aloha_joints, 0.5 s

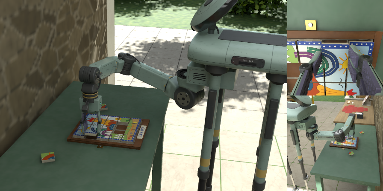R joints 16 102 -77 107 -74 99 -6, 584 290 896, 0 0 -100, 99 16 0, 49. Torso joints 575. Base. Camera -66 1531 1676, 29 -87 -41, -94 -33 2
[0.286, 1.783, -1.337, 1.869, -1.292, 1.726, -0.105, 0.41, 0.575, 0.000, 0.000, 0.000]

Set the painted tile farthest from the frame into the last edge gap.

[0.288, 1.770, -1.354, 1.875, -1.309, 1.713, -0.104, 0.33, 0.575, 0.000, 0.000, 0.000]
